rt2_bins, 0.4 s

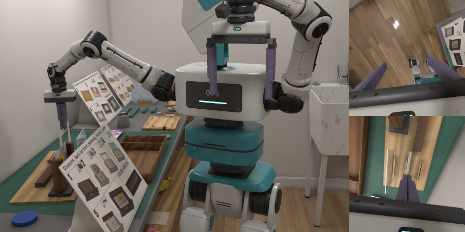R 97 -743 169, 0 0 -100, 47 -88 0, 2. L 465 203 479, 0 0 -100, 0 -100 0, 128. Base. Camera 1379 509 704, -85 -45 -28, -46 89 -4

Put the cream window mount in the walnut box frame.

0 172 152 193 129 126 128 255 128 128 128 128 128 128 0 128 128 128
